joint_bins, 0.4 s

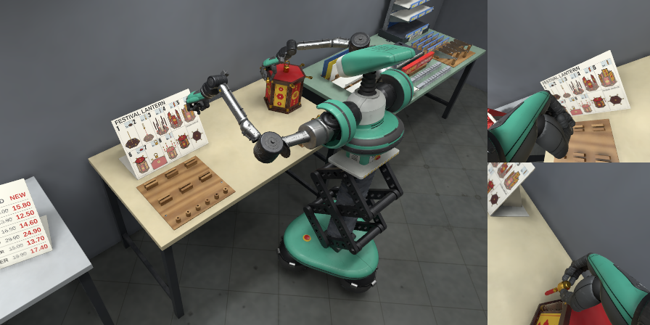R joints 118 18 -114 72 99 -45 26, 650 -3 219, 0 1 -100, 88 48 0, 13, tips 15 33 124, 24 60 124, 6 60 124, -10 43 56, -22 42 51. L joints 113 87 -80 91 73 -81 28, 495 552 330, 1 0 -100, -90 -44 -1, 0, tips 21 -44 80, 17 -46 124, 6 -44 74, -10 -40 67, -22 -39 60. Torso joints 223. Base. Camera -647 1263 1323, 55 -47 -69, -63 -77 3

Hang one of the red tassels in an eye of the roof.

128 128 128 129 128 128 128 54 128 125 128 128 132 128 128 131 128 128 128 128 128 128 128 128 128 128 128 128 128 128 0 128 128 128 128 128 128 128 128 128 128 128 128 128 128 128 128 128 128 128
